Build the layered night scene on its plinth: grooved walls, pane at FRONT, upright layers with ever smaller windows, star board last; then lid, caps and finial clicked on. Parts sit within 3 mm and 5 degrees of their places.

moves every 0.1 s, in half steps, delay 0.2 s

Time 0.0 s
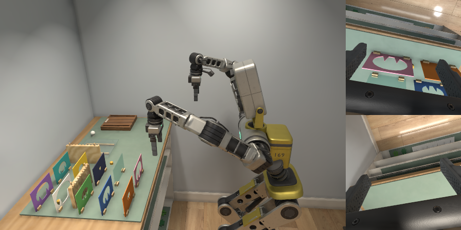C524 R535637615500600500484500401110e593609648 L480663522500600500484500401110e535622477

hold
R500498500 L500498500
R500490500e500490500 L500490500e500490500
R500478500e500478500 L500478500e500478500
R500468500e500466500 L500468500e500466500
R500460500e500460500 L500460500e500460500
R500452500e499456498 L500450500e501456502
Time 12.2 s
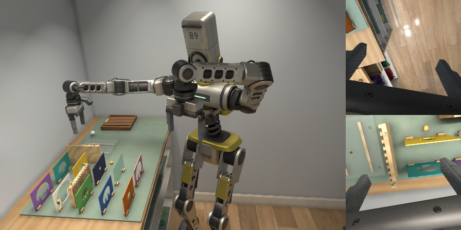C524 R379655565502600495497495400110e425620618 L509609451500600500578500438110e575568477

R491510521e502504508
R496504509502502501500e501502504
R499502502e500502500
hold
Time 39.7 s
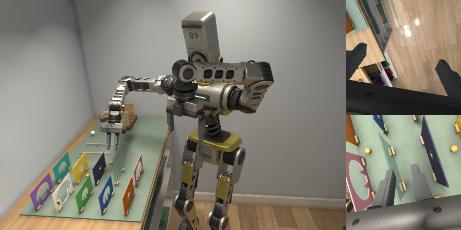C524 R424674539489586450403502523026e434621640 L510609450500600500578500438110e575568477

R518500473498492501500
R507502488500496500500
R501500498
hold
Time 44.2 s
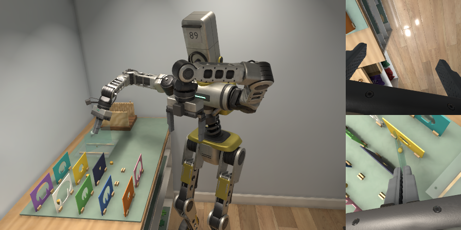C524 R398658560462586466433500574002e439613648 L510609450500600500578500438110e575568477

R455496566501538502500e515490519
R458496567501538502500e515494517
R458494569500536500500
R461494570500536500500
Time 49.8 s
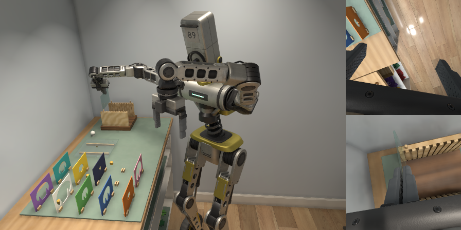C524 R385655697508583556599499487002e453609666 L496609458500600500570500429110e565568476

R499510496498502501500
R499514498
R501520502496500501500
R502536506494498502500
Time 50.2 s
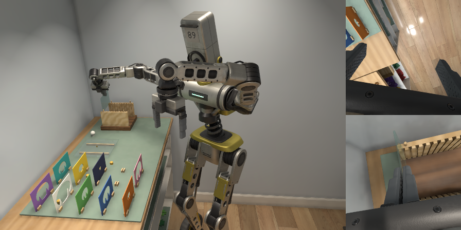C524 R385657696508583555599500486002e452610666 L496609458500600500570500429110e565568476

R502552508492500500500
R502570506492500500500
R501578504494500502500
R501570502
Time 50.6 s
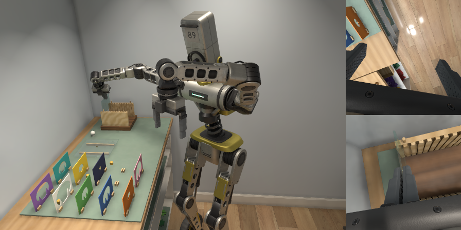C524 R385665698508585552599500486002e452610666 L496609458500600500570500429110e565568476

R501556502
R500540500
R500526500
R499512498
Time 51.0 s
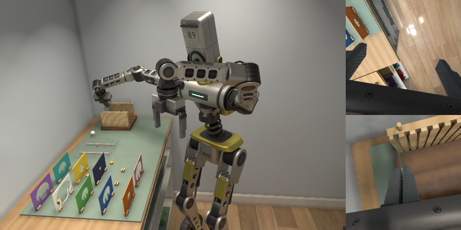C524 R385680698507586550599500486002e450613664 L496609458500600500570500429110e565568476

hold
hold
R498502501500500500500
hold
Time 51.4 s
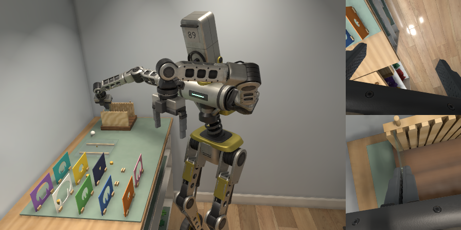C524 R385683698507586550599500486002e450614663 L496609458500600500570500429110e565568476

hold
R500502500
R500500500
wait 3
R500500500500500500510
R500500500500500500507
hold
R500490500
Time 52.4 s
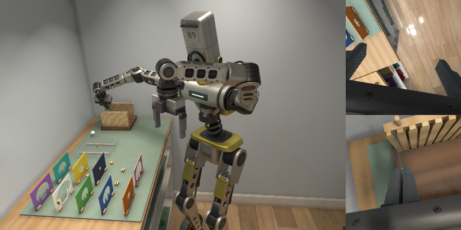C524 R385683698507586550599500486006e450614664 L496609458500600500570500429110e565568476

R500472500499500498500
R501448496
R504428493498504501500
R513438478495512503500
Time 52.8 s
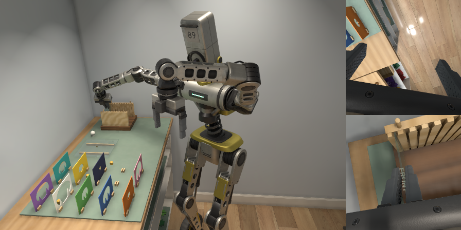C524 R385680698507586550599500486008e450613664 L496609458500600500570500429110e565568476

R524468456491524505518
R530494440489532505500
R531508438487534506500
R533514437487534506500
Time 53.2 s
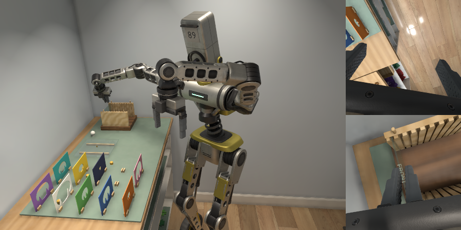C524 R388669693510588546597501477016e453609667 L496609458500600500570500429110e565568476

R533514437487534506500
R531514436487534506500
R531516436487534506500
R528518441487532506500
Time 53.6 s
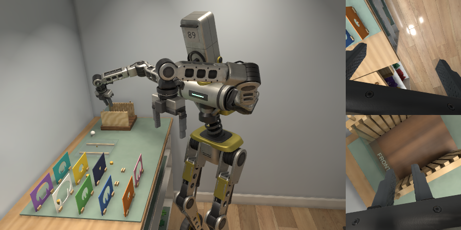C524 R395671679516593534588502453026e456606669 L496609458500600500570500429110e565568476

R525518448489530505500
R520518459491522505500
R514518474494514502500
R507512486496508501500
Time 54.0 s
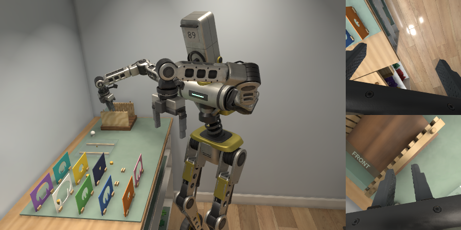C524 R401674667519596522575501434026e459604670 L496609458500600500570500429110e565568476

hold
R500502500
hold
hold
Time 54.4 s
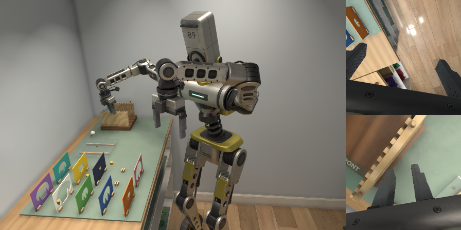C524 R402677663519597518570500428026e459604671 L496609458500600500570500429110e565568476

B500500504
B500500514
B500500527
R499498496 L501500498 B500500540
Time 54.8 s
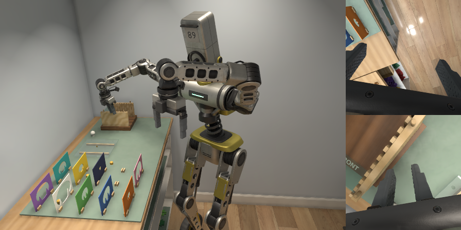C524 R402677662518597518571500429026e459604670 L497609458500600500571500429110e565568476

B500500552
L502500499 B500500562
R499500498 L502500499 B500500569
L502500499 B500500574
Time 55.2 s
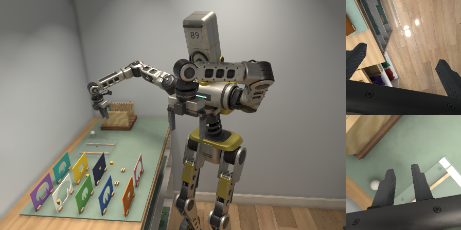C524 R392677642516597520579500439026e450604659 L514609451500600500579500439110e577568478

L502500499 B500500576
B500500575
B500500571
B500500566
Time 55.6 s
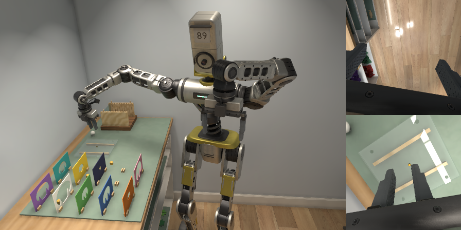C524 R383677605511597523591500458026e435604636 L544609446500600500591500458110e598568486

B500500558
L498500501 B500500547
B500500534
R499502502 B500500521
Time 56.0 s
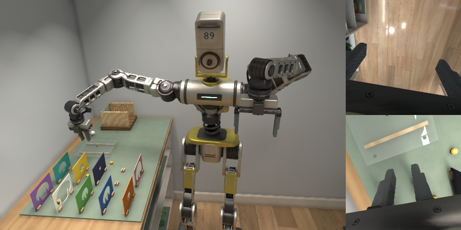C524 R381677573507597525597500476026e426604611 L569609447500600500597500476110e616568497

L498500501 B501500509
R499500504 L496500501 B508500502
L498500499 B520500502
B534500504
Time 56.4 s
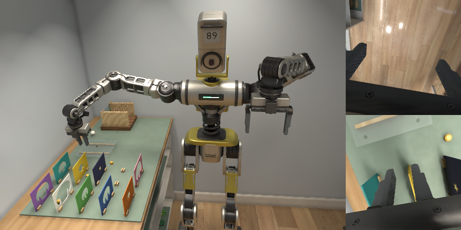C524 R382677563505597525598500481026e424604602 L576609448500600500598500481110e622568502

B546500507
B555500508
B560501509
B563501509
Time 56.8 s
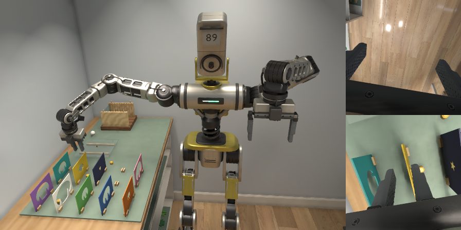C524 R379677546505597525598500482026e422603588 L575608433500600500598500483110e620568490

B563501509
B559500508
B552500508
B543500506
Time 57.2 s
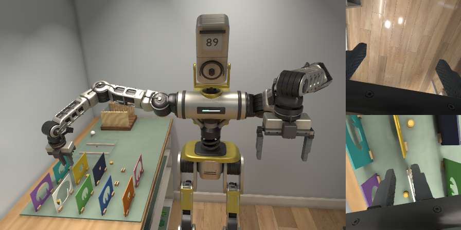C524 R375677515504597525599500485026e417604559 L574609407500600500599500485110e618568466

B531500505
B518500503
hold
hold
